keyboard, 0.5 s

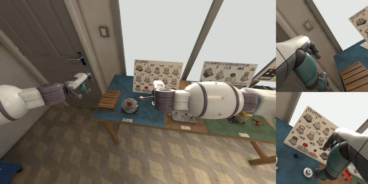R 117 460 429, 5 94 34, 15 -34 93, 44, tips 22 14 152, 22 103 153, 9 54 93. L -334 433 485, 6 87 49, -10 49 -86, 31, tips 24 -22 135, 24 -94 137, 8 -55 93. Base. Head 6 46. Camera 650, 0 72 70, 100 0 0

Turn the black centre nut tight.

R> d79 r26 s4 i9 q2 l2 thumb 0 -1 0
